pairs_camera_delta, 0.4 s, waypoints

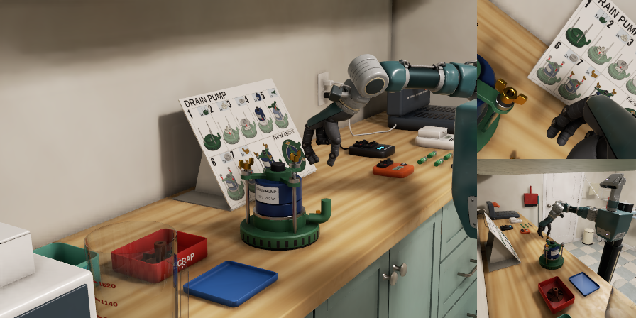R 191 0 1525, 3 97 25, -77 -14 62, 29, tips 15 25 124, 24 68 125, 6 68 125, -10 40 66, -21 39 60. Camera 523, -3 -97 -25

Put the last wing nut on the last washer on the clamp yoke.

position x=+5 y=+91 z=+26 rotation rx=+0.1 ry=+2.0 rz=+0.3 grip=+1 thumb thumb_x=+0 thumb_y=-1 thumb_z=+0 index index_x=+0 index_y=+0 index_z=-1 middle middle_x=+0 middle_y=+0 middle_z=+0 ring ring_x=+0 ring_y=+0 ring_z=+0 little little_x=+1 little_y=+0 little_z=+0
